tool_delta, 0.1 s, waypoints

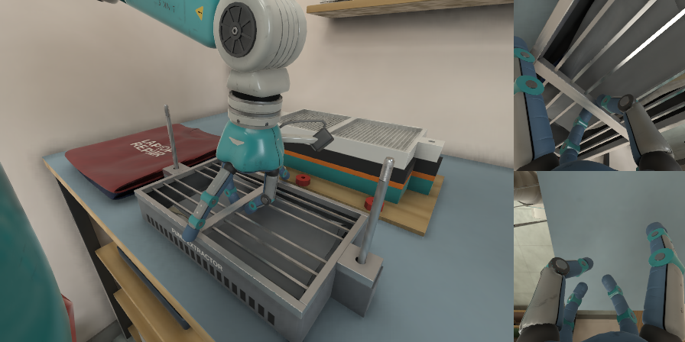R 313 20 43, 0 100 0, 100 0 10, 20, tips 0 -20 123, 75 0 122, 0 14 124, -32 0 123. L -15 197 279, -9 99 8, 76 12 -64, 12, tips 0 5 122, 95 0 110, 0 -21 125, -96 0 108. Base. Head 47 27. Camera 249, 0 45 89, 100 0 0

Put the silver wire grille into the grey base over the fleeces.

R500500500501500499501t500500500i500500500m500500500r500500500 L500501499501500500507t500504500i502500498m500497500r501500501 B500500500 E499500
